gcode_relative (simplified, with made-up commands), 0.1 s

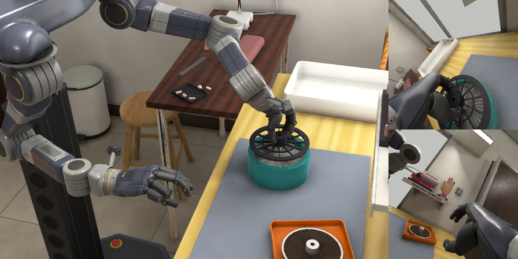R 426 -236 181, 81 14 -58, 59 -5 81, 50, tips 14 14 124, 24 79 126, 6 79 125, -10 40 66, -21 39 60. L 571 115 134, -1 0 -100, -45 -89 1, 32, tips 15 -22 125, 24 -68 125, 6 -69 125, -10 -43 56, -22 -42 51. Base. Camera 818 -1031 972, -33 75 -57, 93 36 -6

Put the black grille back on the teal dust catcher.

T1 G91 G1 X0.0 Y0.0 Z0.0 A0.0 B0.0 C0.0 S49.8
T2 G91 G1 X0.0 Y0.3 Z-1.8 A0.0 B0.0 C0.0 S17.2
